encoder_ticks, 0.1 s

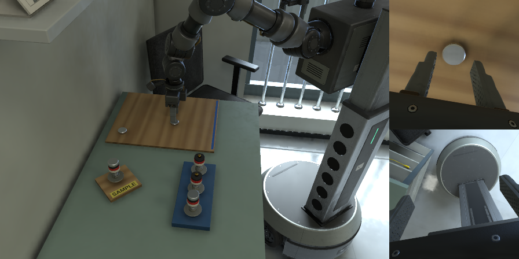R joints 140 -5 -93 112 -60 42 -142, 312 55 1075, 0 0 -100, 0 -100 0, 110. L joints -16 126 -44 111 -22 15 -18, 268 648 831, 0 0 -100, 78 -63 0, 45. Torso joints 637. Base. Camera -642 1152 1616, 64 -42 -64, -53 -85 2
3639,1993,994,3325,1368,2525,428,110,1868,3483,1543,3312,1796,2220,1842,45,637,0,0,2048

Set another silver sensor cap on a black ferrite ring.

3639,1992,994,3323,1368,2526,428,110,1851,3462,1555,3303,1795,2206,1839,45,637,0,0,2048
